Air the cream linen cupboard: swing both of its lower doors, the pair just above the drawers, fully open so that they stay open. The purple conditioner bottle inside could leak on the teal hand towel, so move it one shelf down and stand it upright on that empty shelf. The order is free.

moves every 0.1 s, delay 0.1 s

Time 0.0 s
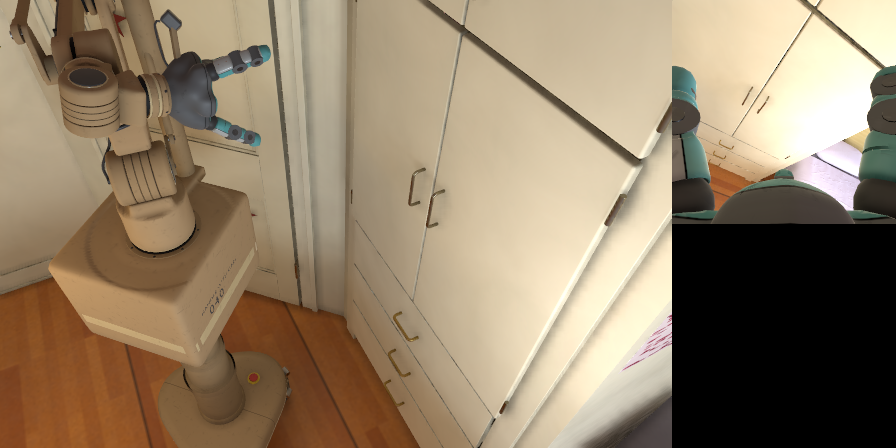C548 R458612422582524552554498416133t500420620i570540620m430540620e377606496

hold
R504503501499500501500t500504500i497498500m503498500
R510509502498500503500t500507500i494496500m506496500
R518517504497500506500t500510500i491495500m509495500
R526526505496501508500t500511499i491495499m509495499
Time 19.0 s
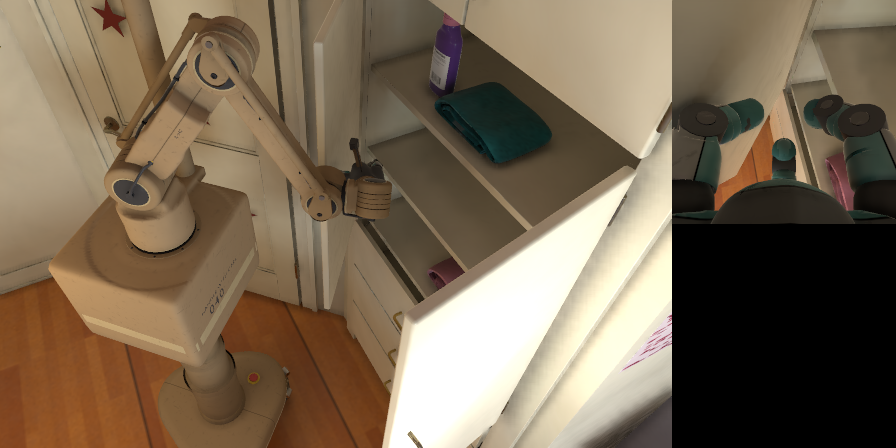C548 R505716482490554583596528493037t500471619i525514619m475514619e447611445

R456495524499497501500
R458495525499497501500
R460495526499497501500
R462495527499497501500
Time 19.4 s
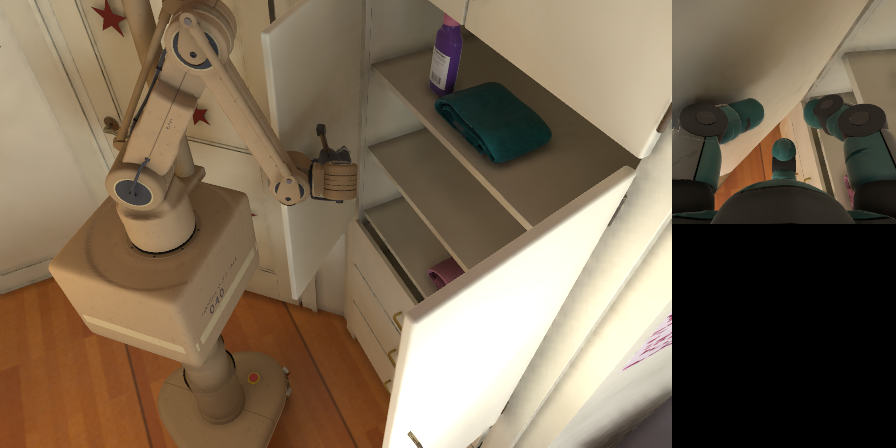C548 R486714492486556582596528497037t500471619i525514619m475514619e438605450

R464496528499498501500
R466496529499498501500
R468496529499498501500
R470496529500498501500
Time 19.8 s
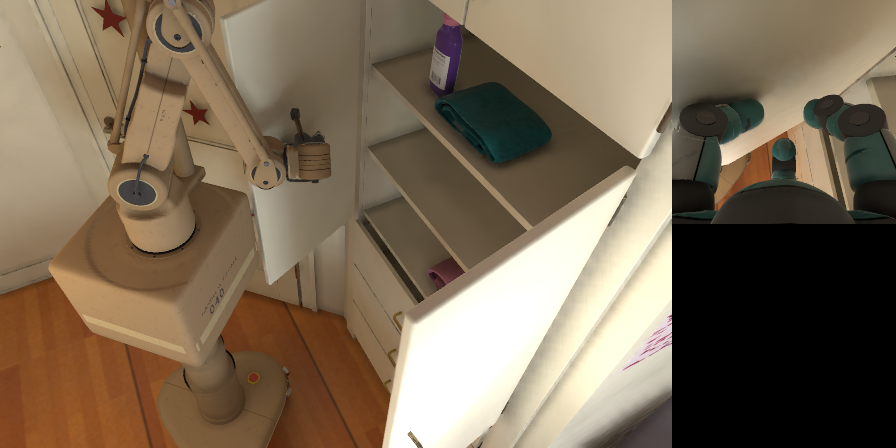C548 R471712504483557580596530500037t500471619i525514619m475514619e430601455

R472496529500498501500
R475496529
R477496528500499501500
R480497526
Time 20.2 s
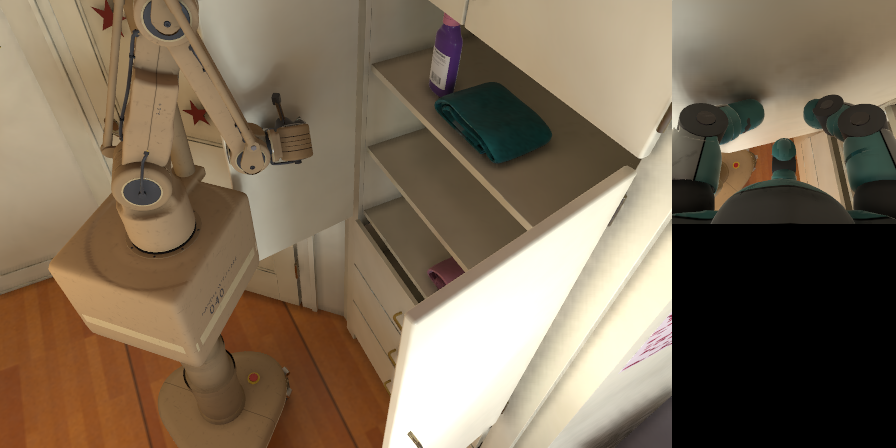C548 R459711516480558579595531502037t500471619i525514619m475514619e423599460

R484498522501499500500
R487498518501499500500
R490498515
R491499512500499500500
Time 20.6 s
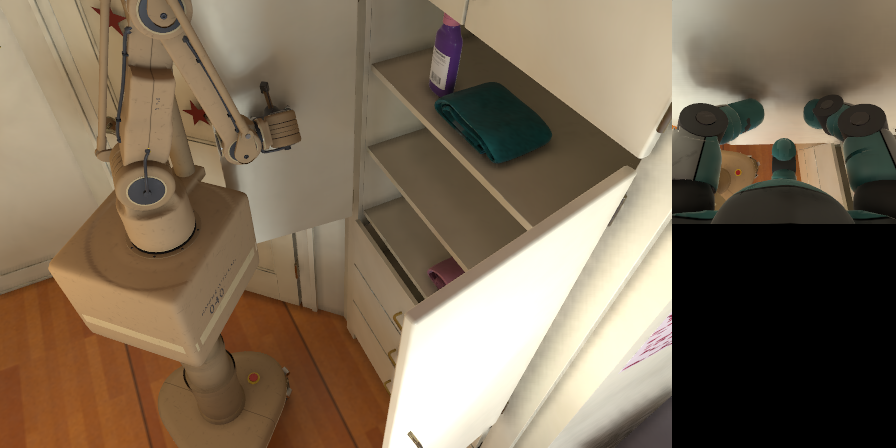C548 R452710526479557579595531503037t500471619i525514619m475514619e420598464

R493499509
R496499507
R498499504
hold
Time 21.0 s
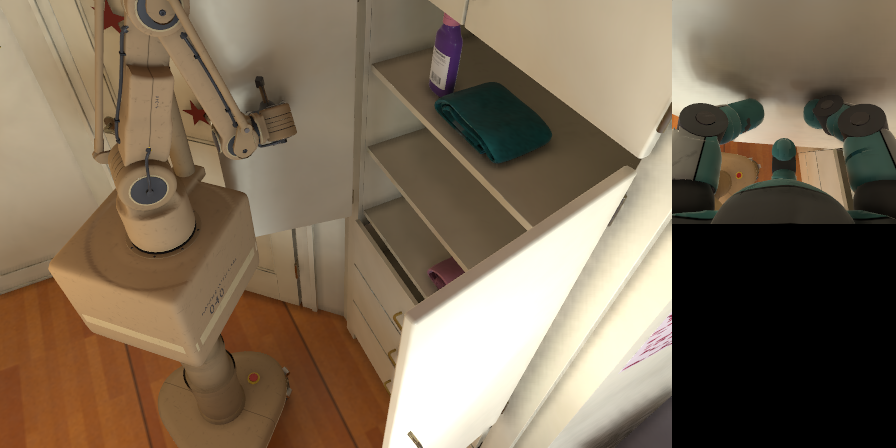C548 R449710530478558579595531504037t500471619i525514619m475514619e418598465

hold
R507496498501501501500t500498500i503502501m498501500
R517492496501502503500t500494500i507504501m494503500
R529487493502504505500t500491500i509505500m492505500
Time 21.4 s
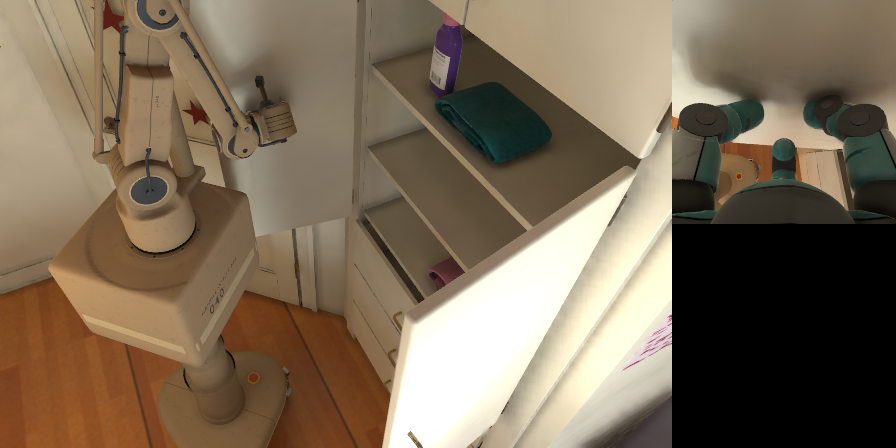C548 R450709530478557579595532503037t500471619i525515619m475514619e418598465

R538482491503506506500t500489500i510506500m490506500
R545478488503506508500t500488500i510506500m489506500
R548476487503507509500t500488500i510506500m489507500
R550475487504507509500t500488500i511506500m488507500
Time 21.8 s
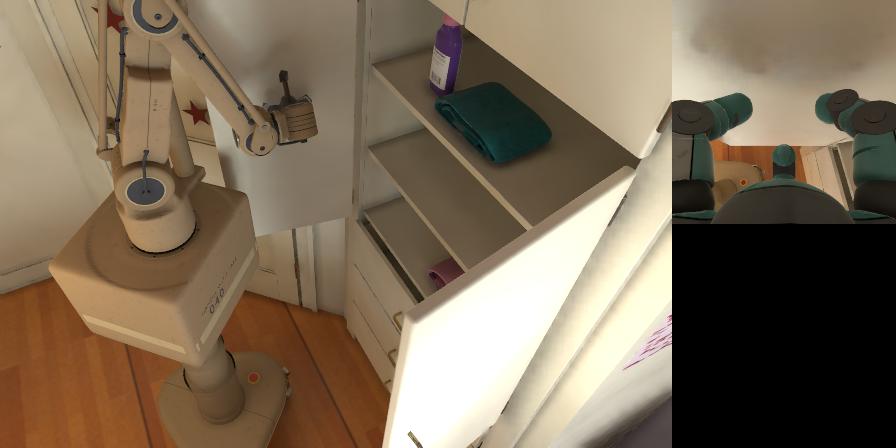C548 R465702526479552583592540498059t500460619i535520619m466520619e419597461

R550475487504507508500t500488500i511506500m488507500
R549474487504507508500t500488500i511507500m489507500
R549473486505508508500t500488500i511507500m489506500
R549473486505508508500t500488500i511507500m489506500
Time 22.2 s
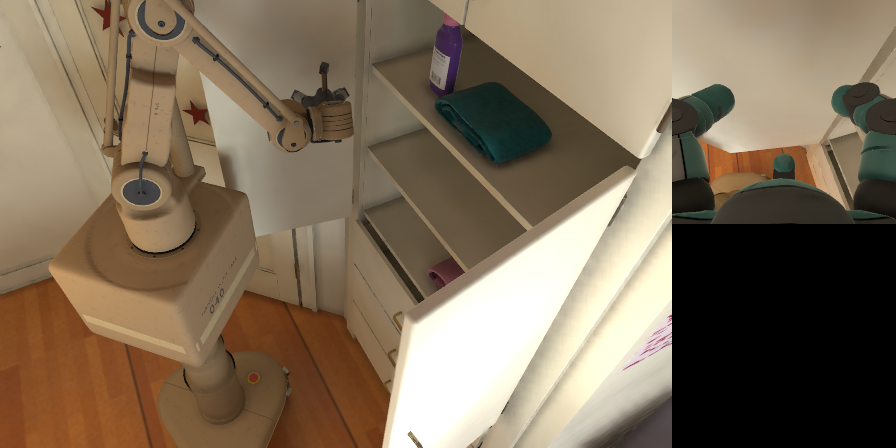C548 R485691521481545587585552492087t500445620i546527620m453527620e423599458

R549473486505507509500t500490500i509505500m491505500
R549473486505507509500
R549472485505508509500
R547472485505508508500m498501500
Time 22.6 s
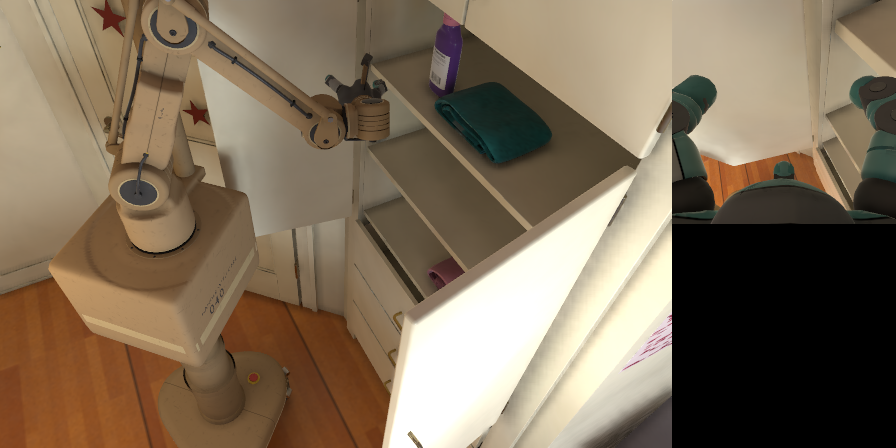C548 R506680515484537592577563488111t500433620i557533620m443533620e430601456

R547472485505508508500
R548472485505507508500
R548472485505507509500
R547471484505508509500
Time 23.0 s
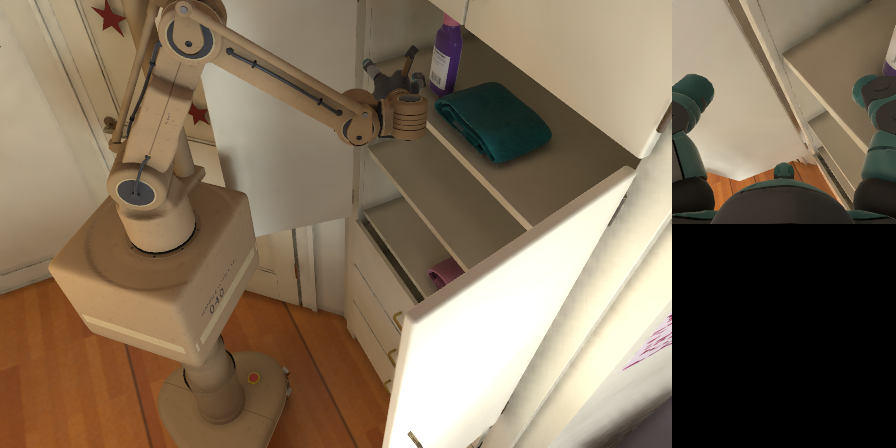C548 R528667507491529595566574484114t500432620i558533620m441534620e439606453

R546471484505508508500
R543473485504508507500
R539477487504507507500
R530482491503505506500
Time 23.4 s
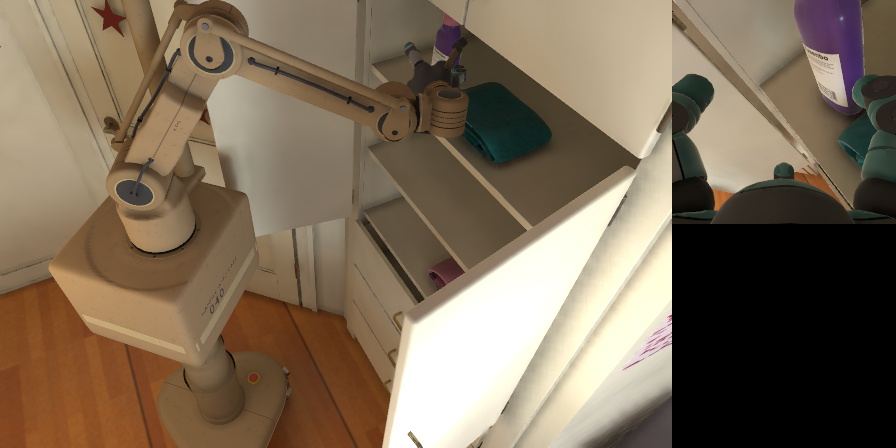C548 R545656501497523597556581483114t500432620i558533620m441534620e445610451

R521487494503504504500
R510493497
R503497499
hold
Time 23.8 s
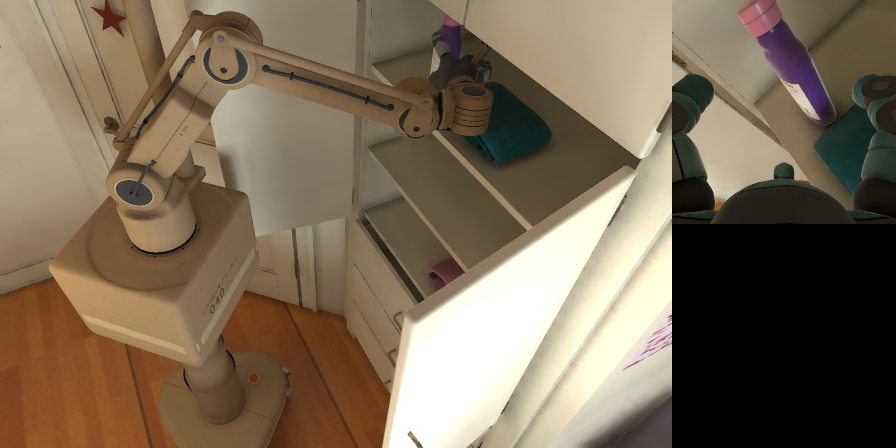C548 R555651498501520598550585483114t500432620i558533620m441534620e450613449

hold
hold
hold
R500500506
R500501514
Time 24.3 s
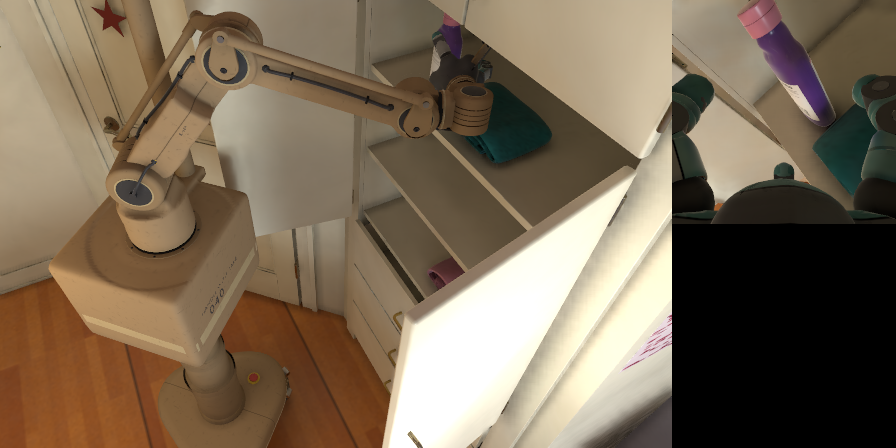C548 R555651498501519598550585483114t500432620i558533620m441534620e450613449

R500503523
R500505529
R500506532
R500507531
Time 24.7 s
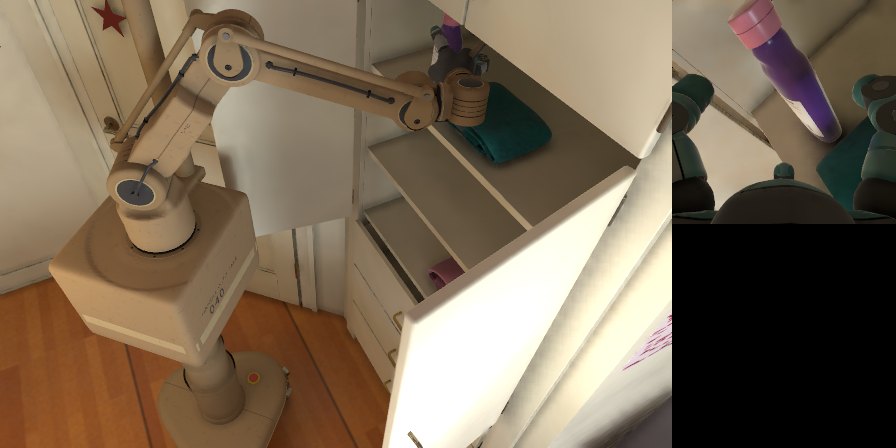C548 R555653510501519598550585483114t500432620i558533620m441534620e451614454

R500507528
R500506526t500502500i499500500m501499500
R500504523t500505500i496498500m504498500
R499503521t500508500i493496500m507496500
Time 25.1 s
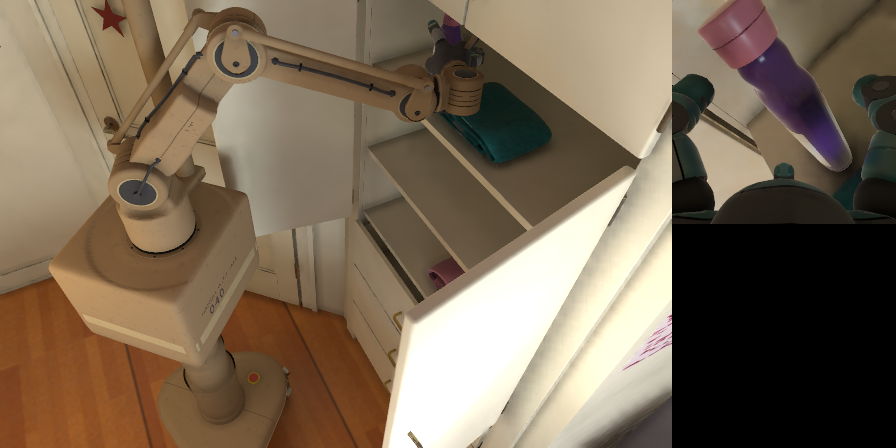C548 R555655520501519598550585483113t500433620i558533620m442534620e452615457

R499502517t500510500i491495500m509495500
R499502514t500511500i490494500m510494500
R500501508t500512500i490494500m510494500
Rt500512500i490494500m510494500
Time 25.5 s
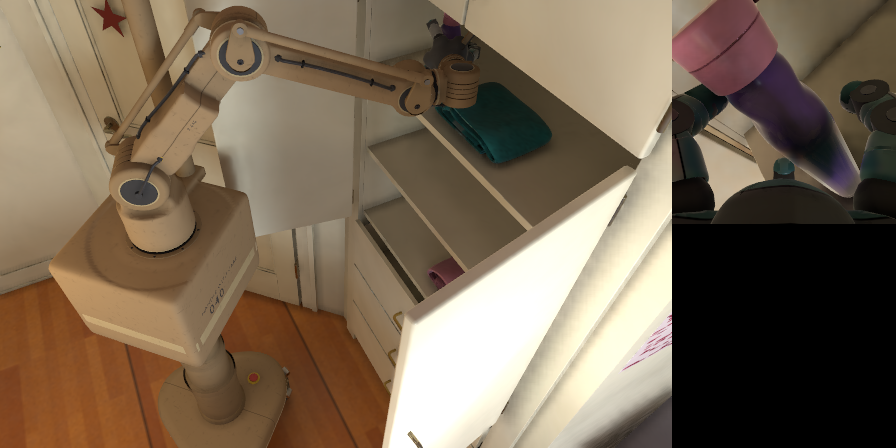C548 R555656527501519598550585483092t500444620i549528620m451528620e452616460

Rt500512500i490494500m510494500
Rt500512500i490494500m510494500
Rt500512500i489494500m511494500
Rt500498500i489494500m511494500
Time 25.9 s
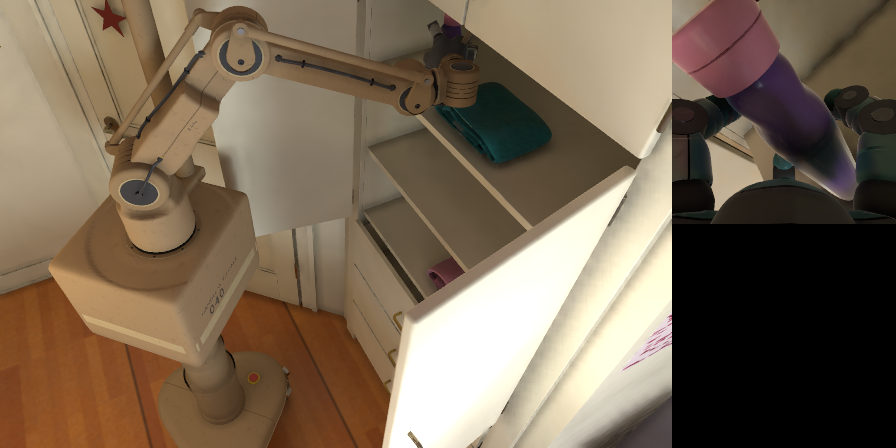C548 R555656527501519598550585483065t500458620i538522620m463522620e452616460

Rt500505498i494496498m505497498
R500500500t500515494i482490491m516491492
Rt500525488i473484481m526485482
Rt500526487i470482478m528484480
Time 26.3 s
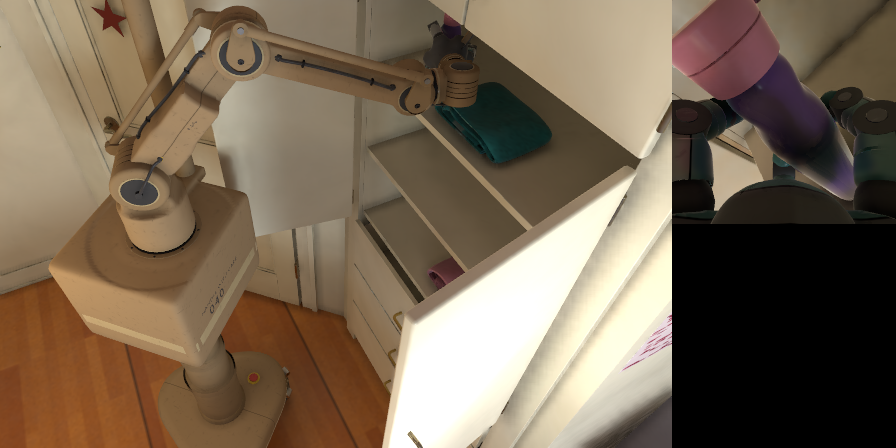C548 R555656527501519598550585483059t500460619i536521620m466519619e452616460

Rt500523487m525485482
R501500500t500519490i469482480m520488485
R501498500t500514492i468481480m516491488
R500494501t500513493i468481480m516492489
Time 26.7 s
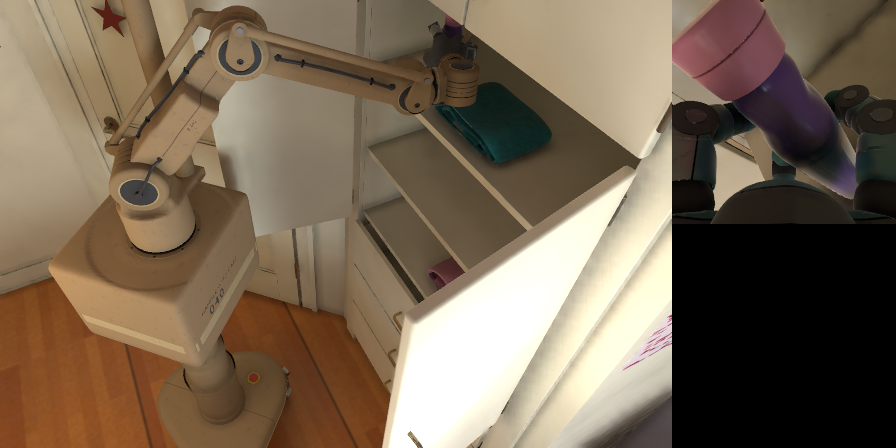C548 R555656527501520598550585482049t500469616i538522619m474515616e452616460

R500490500i468481480m516492489
R498488500i468480480m516493489
R498491499i468480480m516493489
Ri468480480m517494489
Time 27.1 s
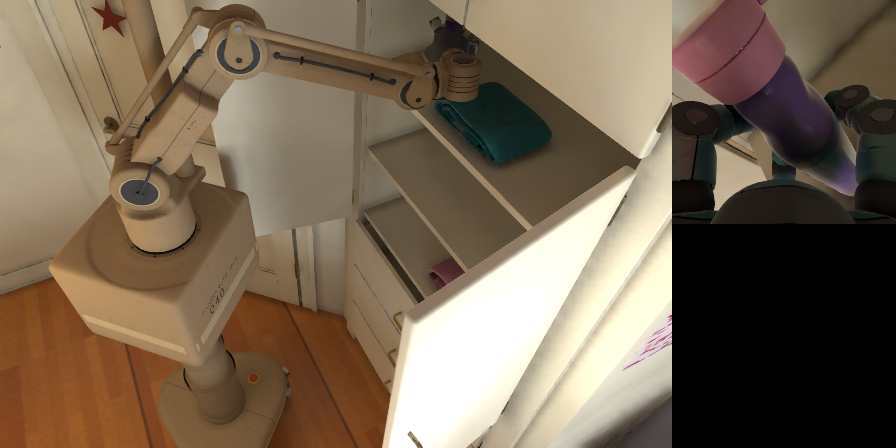C548 R555652527501519598550585483049t500469616i539522619m475515616e451615460

Rt501512494i468480480m517494489
Rt501512494i468480480m517495489
R498499499t501512494i468480480m517495489
R491498497t501512493i468480479m517495488
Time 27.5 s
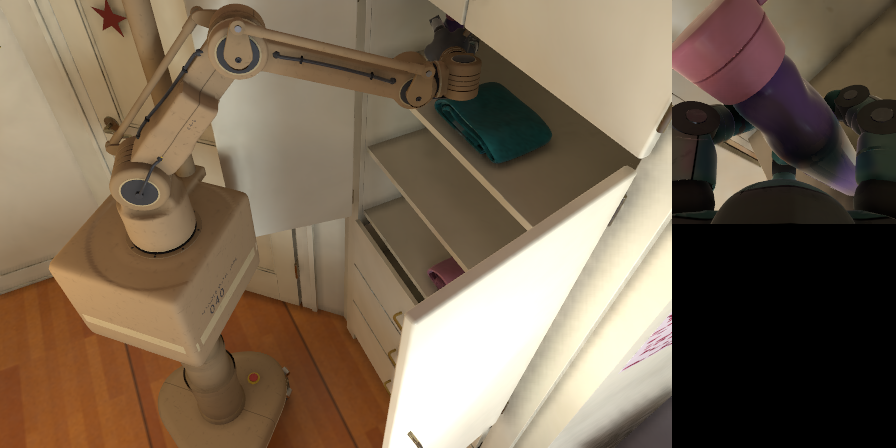C548 R556652527501519598550585483049t500469616i539522619m475514616e451615460

R483497494t501512493i468480479m517496489
R471496490t501512493i468480479m517496489
R462497487t501512493i468480479m517497489
R454498484499499500500t501512494i468480479m517497490
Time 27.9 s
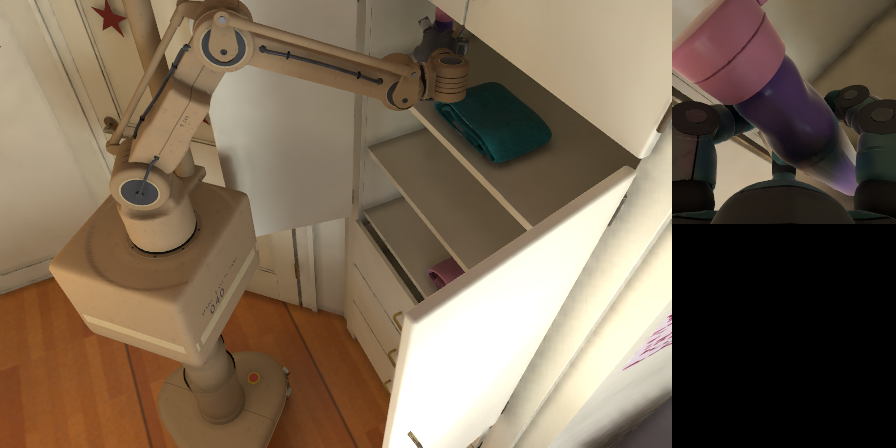C548 R547652525501519598550585483049t500469616i539522619m475514616e446611459

R450500481499498501500t501512494i468480479m517497490
R453505480499498501500t501512494i468480479m517498490
R459512481499498501500t501512494i468480479m516498490
R466524483t501512494i468479479m516499491
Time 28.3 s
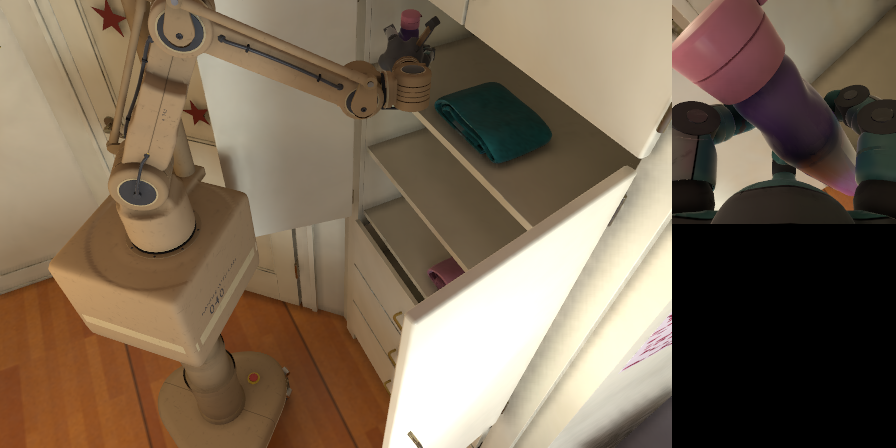C548 R528653517500520598549585483049t500469616i539522619m475514616e431602456

R473536485499498500500t501511494i468479479m516499491
R481545486498498500500t501511494i468479479m516499491
R490550487t501511494i468479478m516500491
R496553491499499501500t501511494i468479478m516500491
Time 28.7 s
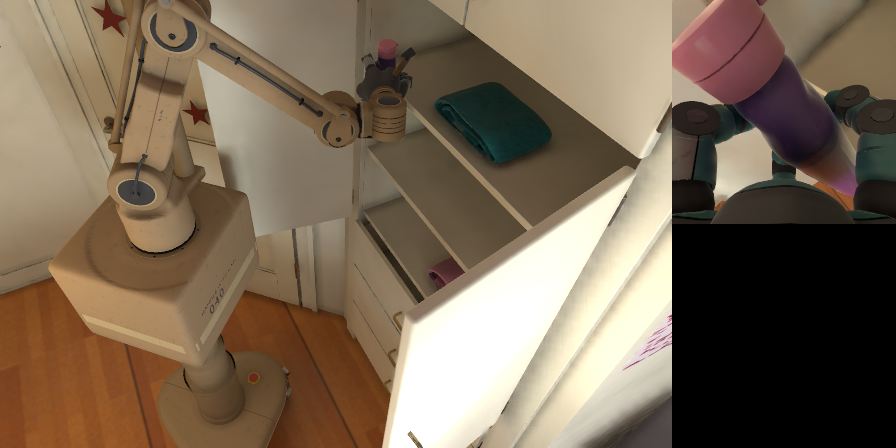C548 R517669511498522598549585482049t500469617i539522619m475514616e430601454

R498554496499499501500t501511494i468479478m516501491
R499555499t502511494i468479478m516501491
R500554501498499500500t502511494i468479478m515501492
R503553502t502511494i468479478m515502492
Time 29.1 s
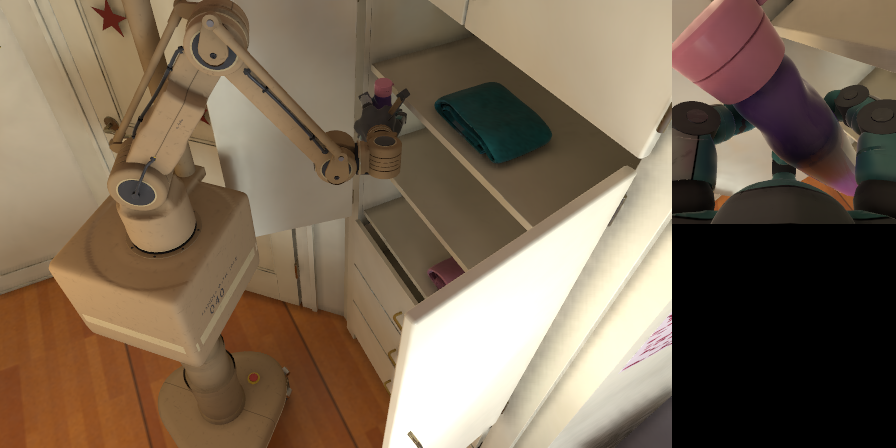C548 R517692510497522598548586482049t500469617i539522619m475515616e444609454

R507552504498500501500t502511494i468479478m515502492
R513548506t502510494i469479478m515503492
R519541509498501500500t502510495i469479478m515503493
R528531514t502510495i469479478m516503493
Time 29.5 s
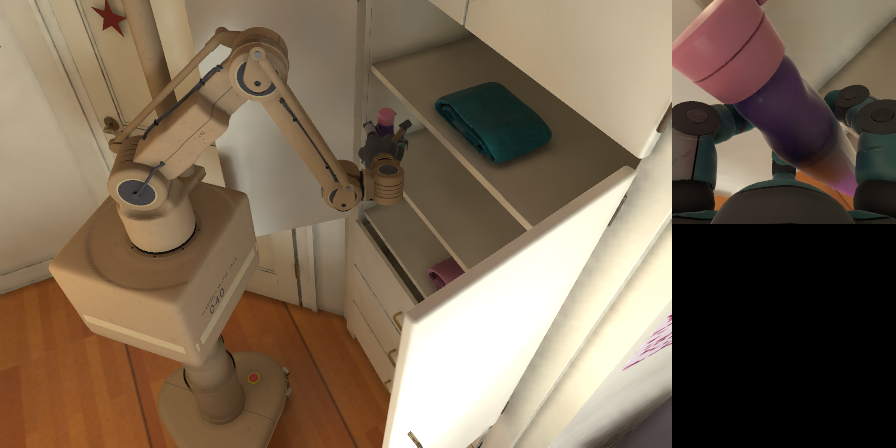C548 R521713512497523597547586481049t500469616i539522619m475515616e460623455

R536521518499501500500t502510495i469479478m516504493
R543512521500502500500t502510495i469478478m516504493
R546506522500503500500t502510495i469478478m516505493
R544502521500503499500t502510495i469478478m516505493
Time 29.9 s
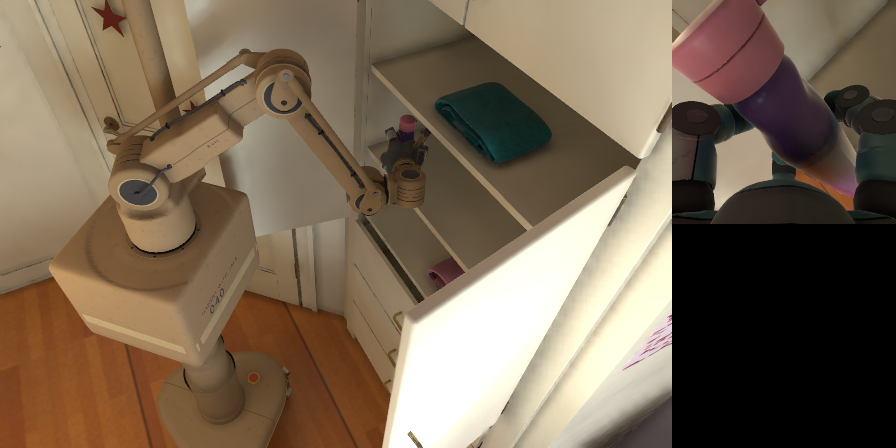C548 R537722520498524597547586480049t500469617i538522619m475515616e469636459

R539500519t502510495i469478478m516505493
R531501515500502499500t502510495i469478478m516506493
R523503511500502500500t502510495i469478478m516506493
R513505507t502510495i469478478m516506493
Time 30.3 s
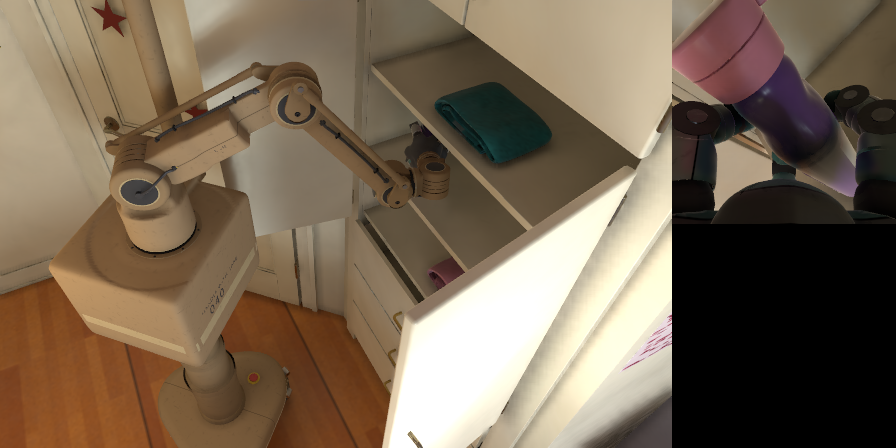C548 R552724527501524597547586478049t500469617i538522619m475515616e474645463

R506506503t502510495i469478478m516506493
R501504500t502510495i469478478m516506493
Rt502510494i469478477m516506493
Rt502510494i469478477m515506493
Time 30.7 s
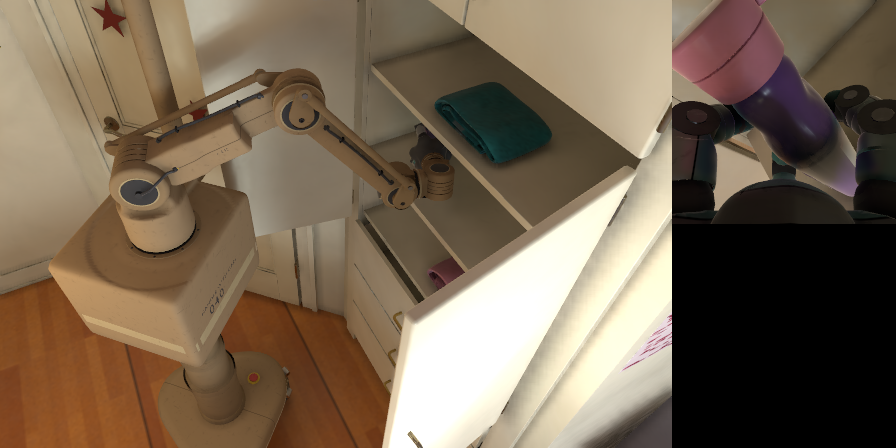C548 R555726528501524597547586478049t500469617i538522619m475515616e476649464

R500500500499501500500t501510495i469477478m515506494
Rt501510495i469477478m515506494
Rt501510495i470477478m515506494
R500501500t501508496i475481485m511503495
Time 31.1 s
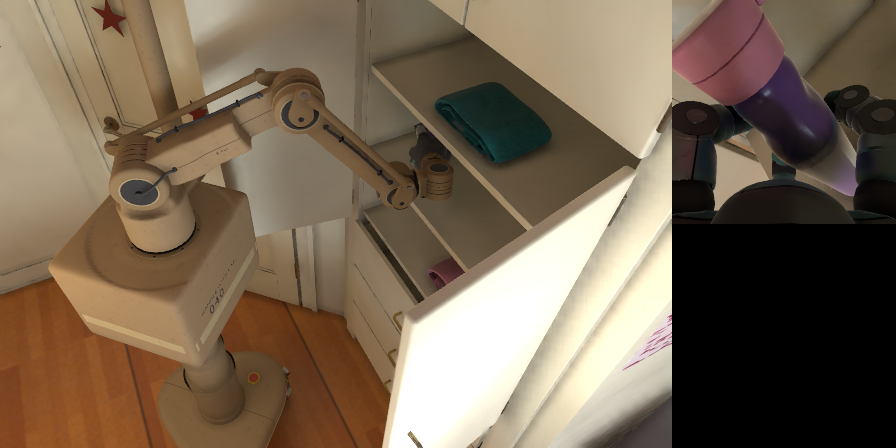C548 R555726528502524597546586478049t500469616i539522619m475515616e475648464

Rt500503499i490493497m503501499
Rt500499500i499500500m499500500
hold
Rt500499500i499500500m499501500
Rm498501500
Rt500498500i501501500m497502500
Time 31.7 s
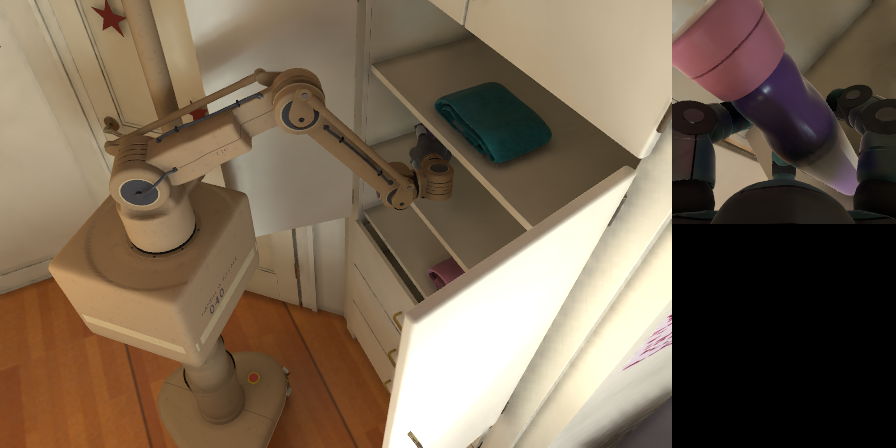C548 R555726528503524597547586477052t500467617i540523619m474515616e475648464

Rt500490501i505503500m490505502
Rt500483502i509505500m486508503
Rt500479501i511507500m483510503
Rt500484501i510506500m484509502
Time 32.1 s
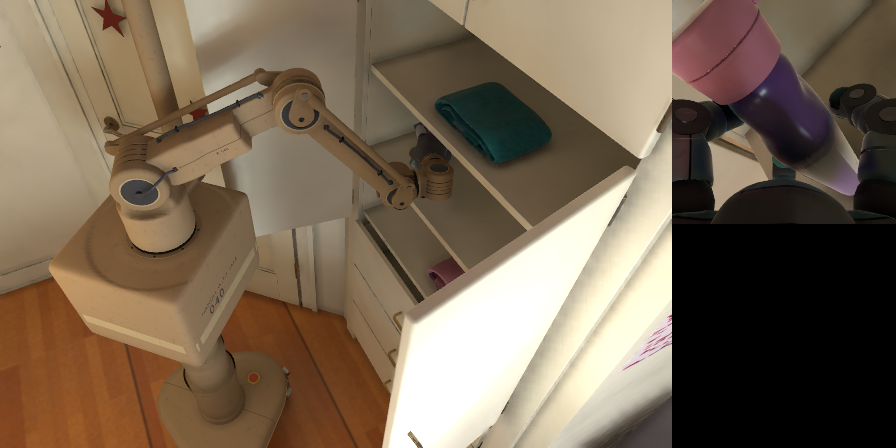C548 R555726528502524597546586477066t500459618i544525619m467519618e475648464

Rt500492501i506503500
Rt500497501i502501500
Ri499499500
R500499499t500498500i500500501m497502500
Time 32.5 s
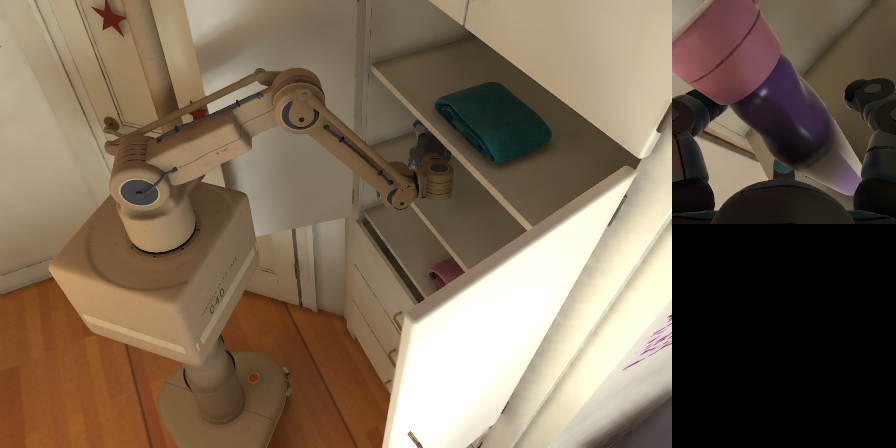C548 R555726528502524597546586477093t500444619i552530619m453527620e475648464

R499498491t500495500i503502500m494503500
R499498482t500492500i506504500m492505500
R499497473t500492500m492505500
R498497467t500494500
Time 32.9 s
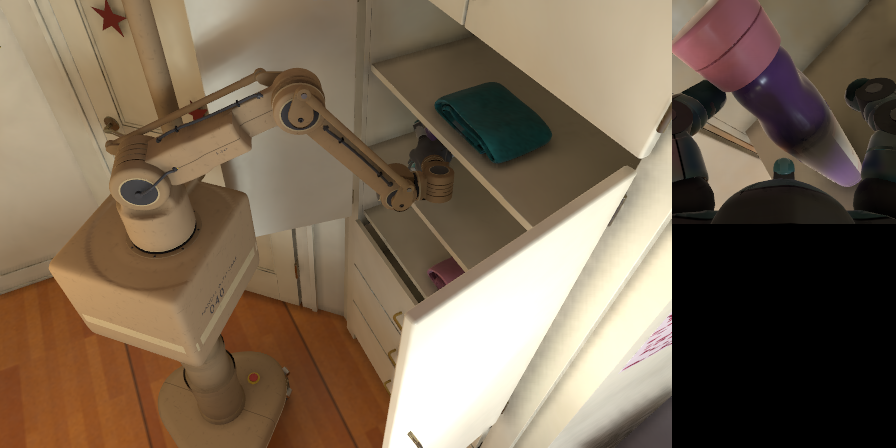C548 R555726525502524597546586477101t500439620i554531620m448530620e475648462

R492498462499500501500i501501500
R485498458498500501500
R475497457497500501500
R467496457497499501500
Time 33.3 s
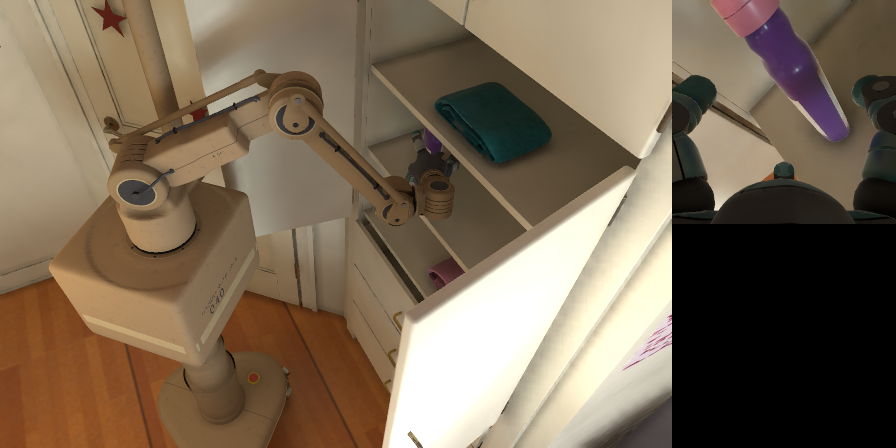C548 R552725509503526597546586476112t500434620i558533620m443533620e474644454

R461493460497499501500
R458489463498499500500
R459487468498499500500
R463487473
